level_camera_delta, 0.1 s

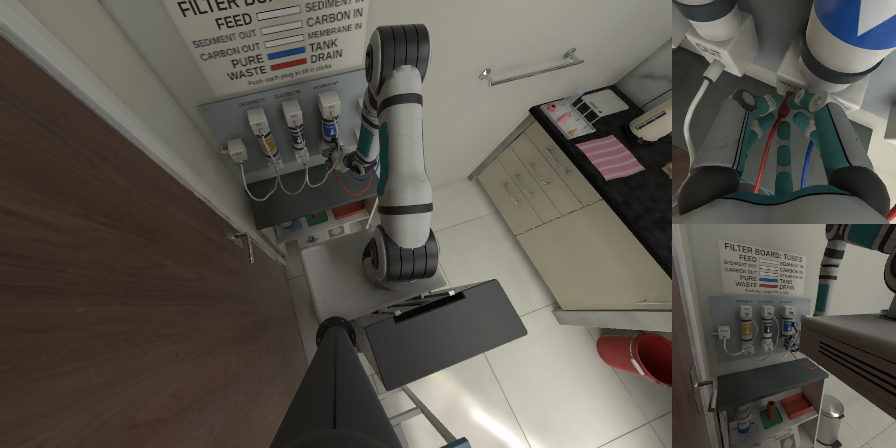R -23 832 642, -50 64 58, 80 60 3, 25, tips 0 -20 147, 19 -6 147, 12 16 147, -12 17 147, -19 -6 147. Base. Camera 1013, 0 93 36, 100 0 0

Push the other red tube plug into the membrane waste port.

R500500500500500500487t500507500i494502499m497495500r504495499l506502500
